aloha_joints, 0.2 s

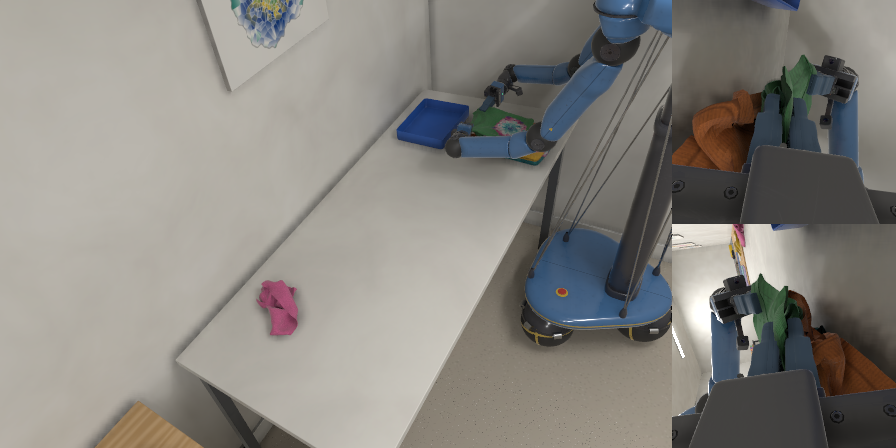R joints 17 20 56 73 -92 -21, 555 -141 896, 18 94 -27, 4 -29 -96, 8. L joints -1 19 57 77 -77 -18, 561 -3 894, 14 -95 -26, -6 -27 96, 9. Torso joints 737. Base. Camera -90 1655 2086, 49 -55 -68, -83 -53 -16
[-0.014, 0.328, 0.987, 1.349, -1.352, -0.308, 0.10, 0.303, 0.343, 0.980, 1.273, -1.610, -0.366, 0.09, 0.737, 0.000, 0.000, 0.000]

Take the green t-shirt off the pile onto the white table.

[-0.013, 0.287, 1.099, 1.347, -1.357, -0.293, 0.00, 0.308, 0.306, 1.076, 1.299, -1.622, -0.362, 0.05, 0.737, 0.000, 0.000, 0.000]
